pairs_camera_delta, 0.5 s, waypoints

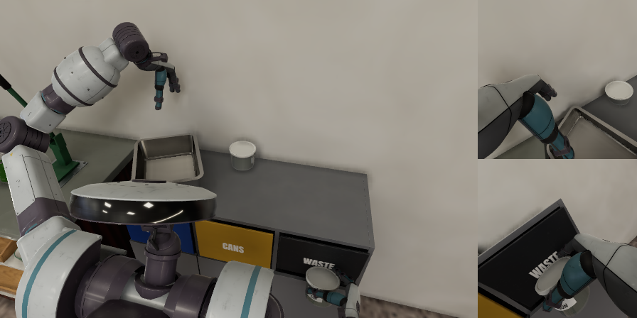R 291 421 1021, -51 -10 85, 82 -35 45, 103, tips 22 -2 155, 29 125 155, 5 118 155. L -260 -228 1086, 1 79 61, -26 59 -77, 119, tips 21 14 152, 30 -130 154, 6 -130 154. Camera 1721, -1 -79 -61

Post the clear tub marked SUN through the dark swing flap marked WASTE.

R: position x=-2 y=-49 z=+77 rotation rx=+1.7 ry=+6.8 rz=+5.7 grip=-15 thumb thumb_x=+0 thumb_y=+13 thumb_z=+2 index index_x=-2 index_y=-4 index_z=+1 middle middle_x=+2 middle_y=-12 middle_z=+0 | L: position x=+0 y=+0 z=+0 rotation rx=-0.1 ry=+0.1 rz=+0.0
